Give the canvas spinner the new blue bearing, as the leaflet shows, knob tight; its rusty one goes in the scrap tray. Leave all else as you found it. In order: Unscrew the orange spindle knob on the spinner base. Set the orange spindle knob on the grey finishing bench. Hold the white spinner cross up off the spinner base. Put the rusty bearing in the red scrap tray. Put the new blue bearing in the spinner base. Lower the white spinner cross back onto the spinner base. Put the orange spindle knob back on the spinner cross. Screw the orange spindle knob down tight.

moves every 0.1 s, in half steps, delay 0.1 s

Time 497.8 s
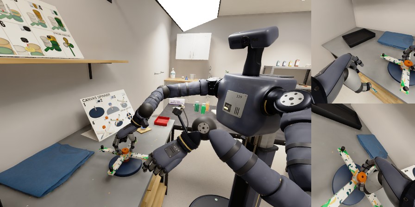C517 R460606401500600499400500499039t515520624i524574625m507574625r490540566l478539559e509551480 L495589355470586541581500559039t515490624i515417626m506456574r490460566l478461560e590584309

R498500500502604500500
R500500500502604500500t500503500i500497500m500497500
R502502500502604498500t500505500i500495500m500495500e520506388 L500500500
R502502500502600498500
R502500500502576498500t500504500i500495500m500495500e526488407
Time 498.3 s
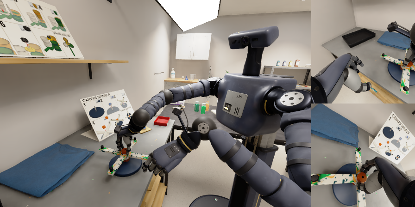C517 R459606401500600499447500585031t515524624i524569625m507571626r490540566l478539560e513552452 L495589355470586541581500559039t515490624i515417626m506456574r490460566l478461560e590584309

R504502500502544498500t500504500i500495500m499500500
R504498502502510500500t500504500
R504500500500482500500t500504499i499498499m500496498e490494523
R500500500500444500500t501517495i498491497m500488496r500500498l501500498
R502500500500412500500t501521493i498488496m500487496r500500497
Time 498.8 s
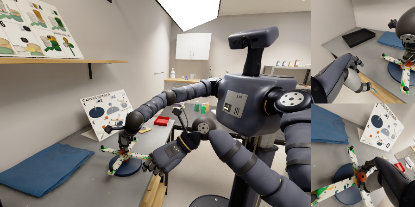C517 R459606401500600500433500574025t516527624i524566625m506569625r490541565l479539559e512550452 L495589355470586541581500559039t515490624i515417626m506456574r490460566l478461560e590585309

R502500502500394498500l501500497
R502498502500390498500t501521493i499489497r500500497
R502498504500388500500t501523492i498488497m500488496r500500497l501500498
R502498504498388500500t501525491m500487495r500500497l500500498e499494606
R500500504498392500500r500500497l500500498
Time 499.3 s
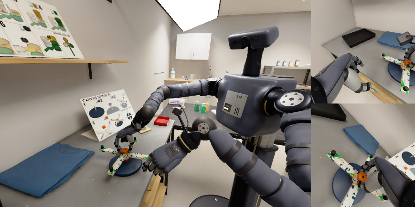C517 R460606401500600501402500482024t516528624i524565625m507568625r490540561l479540555e508549481 L495589355470586541581500559039t515490624i515417626m506456574r490460566l478461560e590584309

R500500504498396498500t501523493m499488496l500500498
R498500504500404498500t501521493i499490497m499489496r500501497l500501498e506490552
R496500504500416500500t500519494i499490497l500501498
R496498504498424500500t500517495i499492497m500491497l500501498
R496500502498426498500t499515496i499493498r499501498
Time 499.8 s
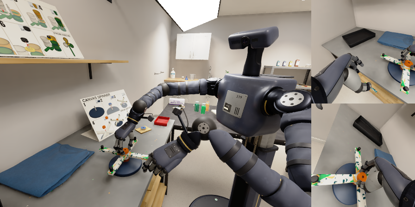C517 R461606402500600501441501420024t516528624i524565625m506568625r490541557l479541552e510548493 L496589355470586541581500559039t515490624i515417626m506456574r490460566l478461560e590585309

R494500503498426498500t499514496m500492498l500501499
R494500503500426500500r499501499
R494498503500422500500t499515495r500502499
R492500501500414498500t499516495m500492497
R494500501498416498500t499512497i499494499m500494498r500501500
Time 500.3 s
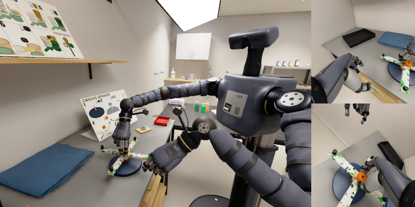C517 R460606402500600501509501400025t517527624i524566625m506568625r490543556l478542551e509554482 L496589355470586541581500559039t515490624i515417626m506456574r490460566l478461560e590585309

R496498500498438498500t499503500i500498500m500498500r500499500
R496498498498462498500t499499500i500501500m500501500
R498500498500482500500t499498500i500502500m500502500
Rt498497500i500503500m500504500
Rt498496500i500505500m500505500r500500501
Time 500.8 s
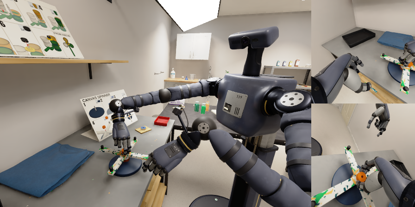C517 R460606402499600500541500409030t518524624i525568626m506570626r490542556l478542551e509553470 L495589355470586541581500559039t515490624i515417626m506456574r490460566l478461560e590584309

Rt497495500i499505500r500498503l500499501
Rt498497500r500498506l501498505
Rr500499504l500499504
R500500502500522500500r500500503l500499503
R500502502500554500500r500500502l501498503
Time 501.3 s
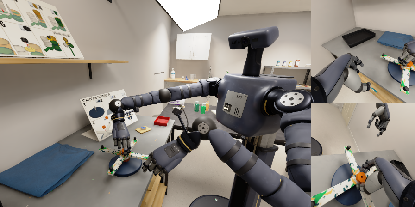C517 R460606402500600501530501405039t515520624i524573626m506574626r490540562l478540556e509553472 L495589355470586541581500559039t515490624i515417626m506456574r490460566l478461560e590584309

R502502504500574500500r500500502l501499503
R504500502500580500500r500500502e505492584
R504500498498580500500r500500502
R504500496498578500500r500500502l500500501
R502500498498576498500r500500502l500500501
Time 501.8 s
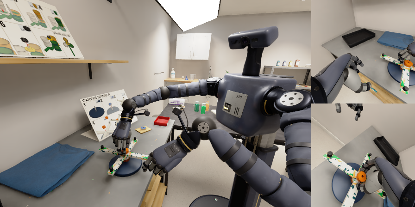C517 R460606402500600501466501406039t515520624i524573626m506574626r490540565l479539558e510552491 L495589355470586541581500559039t515490624i515417626m506456574r490460566l478461560e590584309

R500498500498576500500l500500501e499486512
R500500500500578500500
R500500498500580500500
R500498496500584500500
R500500498500594500500
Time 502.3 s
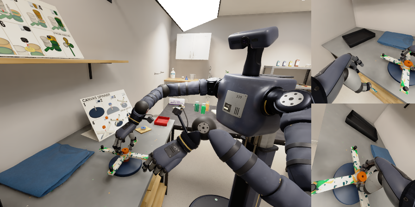C517 R460606402500600500412500453039t515520624i524573626m506574626r490540566l479539559e509550490 L495589355470586541581500559039t515490624i515417626m506456574r490460566l478461560e590584309

R498500498500602500500
R498500498502604500500e496506412
R498500498502604500500
R500500498502602500500
R502502500502602498500t500505500i500494500m500494500e515506392
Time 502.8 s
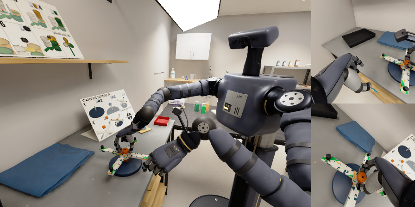C517 R460606401499600499410500543039t515520624i524573626m506574626r490540566l479539559e509553468 L495589355470586541581500559039t515490624i515417626m506456574r490460566l478461560e590584309

R502502500502604498500
R502500500502592498500t500505500i500494500m500494500
R504502500502564498500t500505500i500496500m500498500e523488422
R506502501502532498500t500502500i500499500m500498499
R506500501502500498500t501510497i499494498m500493497r500500499l500500499
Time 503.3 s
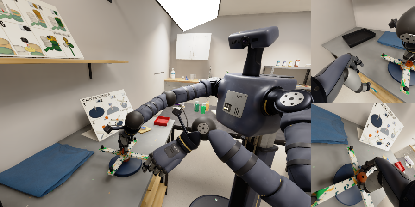C517 R459606401499600500456500590028t515525625i524567626m507570626r490540566l479539559e515551446 L495589355470586541581500559039t515490624i515417626m506456574r490460566l478461560e590585309

R504500500500468498500t502521493i498488496m499487495r500500497l501501498e485494537
R504500500500430498500t502526491i498485495m499485494l501501497
R504500502500404498500m499485495r500500497
R504500502500392498500i498486496r500500497l500500498
R504498502500388498500t499524491i498487496r500500497l500500498
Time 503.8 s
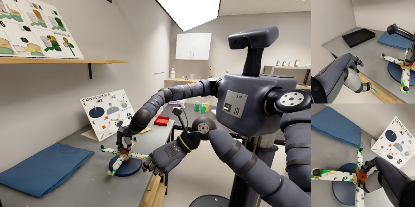C517 R460606401500600500406500535023t518528624i524565625m506568625r490540561l479540556e509550466 L495589355470586541581500559039t515490624i515417626m506456574r490460566l478461560e590584309

R504500502500388498500t498523492i498488496m500487495r500500497l500500498
R504500502500388500500t498521493i498489497m500488496r500500497l501501498e503492602
R502500504498392500500t497519494i498490497m500489496l500501498
R502500504498398498500t497518494r500501498l500501498
R500500504500408498500t497516495i499491497m501490496l500501498
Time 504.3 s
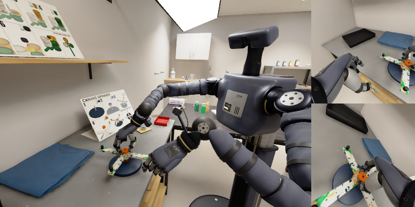C517 R461606402500600501419500441024t517528624i524565625m505569625r490541558l479541552e509549490 L495589355470586541581500559039t515490624i515417626m506456574r490460566l478461560e590584309

R498500504500418498500t497515496i499491498m501490497r500501498
R498500504498424498500i499492498r499501499l500501499
R498500504498426498500t498516495
R496500504500426500500r499502499
R496500502500424500500t498515496i499493498m499491497
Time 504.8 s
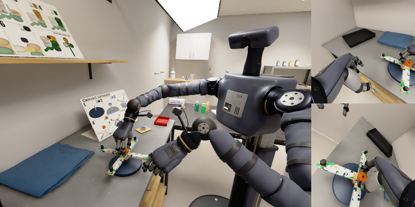C517 R461606402500600501470501405024t515527624i524565625m507569626r490542556l478542551e510552491 L495589355470586541581500559039t515490624i515417626m506456574r490460566l478461560e590584309

R496500502500420498500
R494500503500414498500
R496500500498424498500t499508498i499497499m500495498
R496500500498446498500t499500500i499500500m501500500
R496500500500488498500t499499500i500501500m501502500
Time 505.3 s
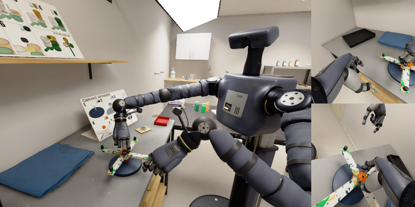C517 R460606402500600500536500407026t517527624i524566625m506569625r489543556l478542551e509554472 L496589355470586541581500559039t515490624i515417626m506456574r490460566l478461560e590584309

R498500498500540500500t499497500i500502500m500503500
R500500500500574500500t499497500i500504500m500504500
R502500502498582500500t499495500i500507500m500504500r500499502l500499501e503494586
R502500500498580500500i499507500r501497504l501498505
R502498496498578500500i499504500m500501500r500499505l500499503
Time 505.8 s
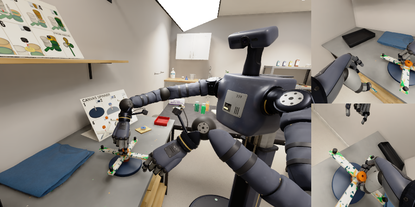C517 R460606402499600501473500404039t515520624i524574625m507574626r490541559l478540554e510553489 L495589355470586541581500559039t515490624i515417626m506456574r490460566l478461560e590584309

R504498496498576498500t500499500r500499503l501499505
R502500498500576498500i500499500r500500502l500499504e501486514
R500500500500578500500r500500502
R500500498500582500500r500500502l500499502
R500498496500586500500r500500502
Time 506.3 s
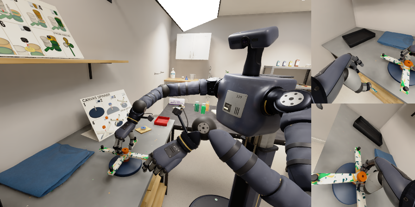C517 R461606402500600500416500446039t515520624i524574625m507574626r490541563l478539559e510550492 L495589355470586541581500559039t515490624i515417626m506456574r490460566l478461560e590584309

R500498496500594500500r500500502l501500501
R498500498500600500500r500500502
R498500498502602500500r500500502e497506416
R498500498502604500500
R500500498502604500500
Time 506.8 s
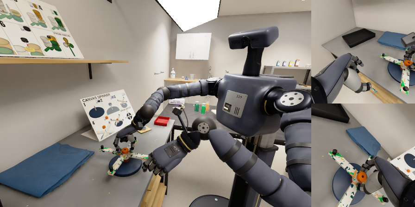C517 R460606401500600499406500535039t515520624i524574625m507574626r490541565l479539559e509552473 L495589355470586541581500559039t515490624i515417626m506456574r490460566l478461560e590584309

R502502500502604498500t500505500i500495500m500495500e515504390
R500502500502604498500
R500500502502592500500t500505500i500495500m500494500
R506502501502564498500t500504500i500495500m500494500e521490420
R504500500502530498500t500504500i500496500m500499500
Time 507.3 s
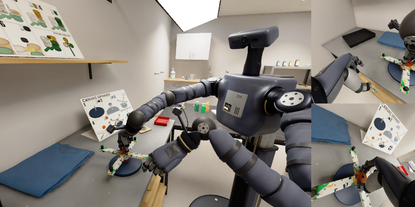C517 R460606402500600500456500590028t515526625i524567626m507569626r490541566l479539559e514552447 L495589355470586541581500559039t515490624i515417626m506456574r490460566l478461560e590584309

R502500500502498500500t500505499i499497499m500496498
R504500500500466500500t501515496i499493498m499490496r500500498l500500498e483494540
R502500500500430498500t502519494i499490497m499488495r500500497
R502498502500404498500t500514496i499492498m499491497l501500497
R504498502500392500500t500514496i499491498m500490497r500500497
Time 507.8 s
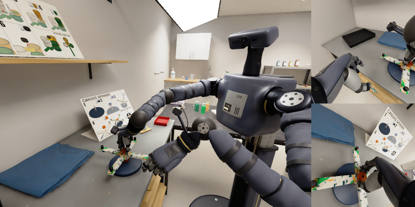C517 R460606401500600500415500553024t517528624i524566625m506568625r490541563l479539557e510550460 L495589355470586541581500559039t515490624i515417626m506456574r490460566l478461560e590584309

R502498502498388500500t499516496m500489497r500500497l501501497
R502498502500388498500t499518494i499490497m500489496
R502500502500388498500t499519494m500489496r500500497l500500498
R502500502498392498500t499517495i498492498m500490497l500500498e505492582
R502500502498398500500t499515496m500491497r500501497l500500498
